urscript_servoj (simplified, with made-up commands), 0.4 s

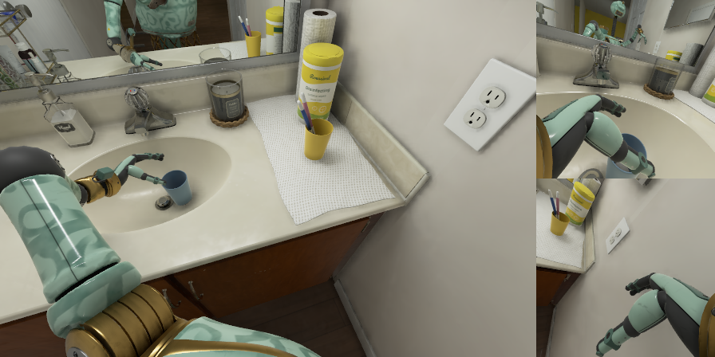R joints 153 55 84 87 104 106 -147, 346 -255 1111, 0 0 -100, 100 0 0, 81, tips 13 -10 103, 18 89 104, 3 90 105. L joints 146 58 -56 84 -87 65 105, 353 488 829, 64 -57 -51, -67 -75 -1, 81, tips 13 10 103, 18 -88 105, 3 -90 105. Torso joints 558. Camera 122 38 1293, 56 30 -77, 47 -88 0
right: servoj([2.6666, 0.9648, 1.4728, 1.5194, 1.8170, 1.8533, -2.5630])
right: rq_move(0)
right: set_thumb([0.013, -0.010, 0.103])
right: set_index([0.018, 0.089, 0.104])
right: set_middle([0.003, 0.090, 0.105])
left: servoj([2.5429, 1.0073, -0.9763, 1.4697, -1.5132, 1.1289, 1.8360])
left: rq_move(0)
left: set_thumb([0.013, 0.010, 0.103])
left: set_index([0.018, -0.088, 0.105])
left: set_middle([0.003, -0.090, 0.105])
set_torso([0.558])

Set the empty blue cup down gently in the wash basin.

right: servoj([2.6663, 0.9626, 1.4730, 1.5186, 1.8175, 1.8529, -2.5617])
left: servoj([2.6384, 0.8519, -1.1512, 1.5538, -1.5192, 1.2245, 1.9296])
left: set_thumb([0.012, 0.011, 0.103])
left: set_index([0.017, -0.089, 0.104])
